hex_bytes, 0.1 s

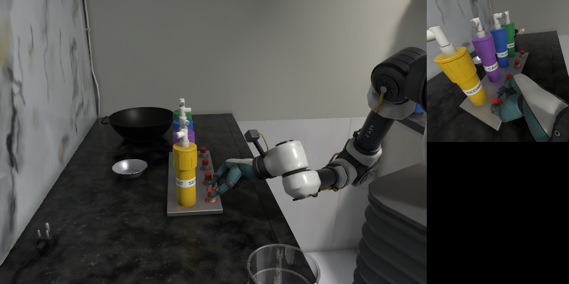R -2 459 803, -71 67 -21, -28 0 96, 6, tips 15 33 124, 16 63 126, 7 45 63, -10 43 56, -22 42 51. Base. Camera 503, 0 37 93, 100 0 0

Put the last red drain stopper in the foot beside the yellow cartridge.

80B8087F9800800800E948057E4803802821800800800800800800800800800800800800800
